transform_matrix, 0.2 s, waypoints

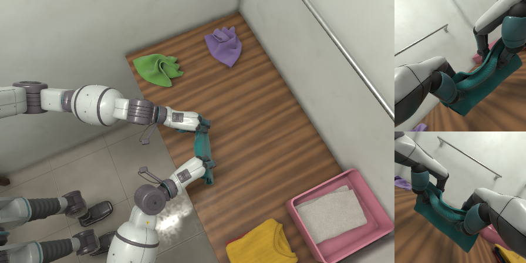R 683 -78 140, 57 10 -82, 82 4 57, 4, tips 20 44 153, 29 69 155, 5 67 155. L 731 46 139, 50 -18 -84, -72 45 -53, 2, tips 23 -43 154, 25 -67 154, 7 -64 155. Base. Camera 562 -269 1148, 14 30 -94, 90 -43 0
right matrix: -0.089 0.818 0.568 0.683 0.994 0.039 0.099 -0.078 0.059 0.573 -0.817 0.140; gripper: 0.004; thumb: 0.020 0.044 0.153; index: 0.029 0.069 0.155; middle: 0.005 0.067 0.155
left matrix: -0.474 -0.723 0.503 0.731 -0.876 0.446 -0.185 0.046 -0.091 -0.528 -0.844 0.139; gripper: 0.002; thumb: 0.023 -0.043 0.154; index: 0.025 -0.067 0.154; middle: 0.007 -0.064 0.155
base: 0.000 0.000 0.000

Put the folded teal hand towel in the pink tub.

right matrix: -0.009 0.834 0.551 0.692 0.998 -0.028 0.058 -0.091 0.064 0.551 -0.832 0.154; gripper: 0.000; thumb: 0.025 0.077 0.140; index: 0.029 0.045 0.145; middle: 0.006 0.054 0.149
left matrix: -0.543 -0.693 0.474 0.752 -0.833 0.515 -0.200 0.032 -0.106 -0.503 -0.858 0.149; gripper: 0.000; thumb: 0.026 -0.077 0.140; index: 0.028 -0.045 0.145; middle: 0.007 -0.055 0.149
base: 0.001 0.000 0.000
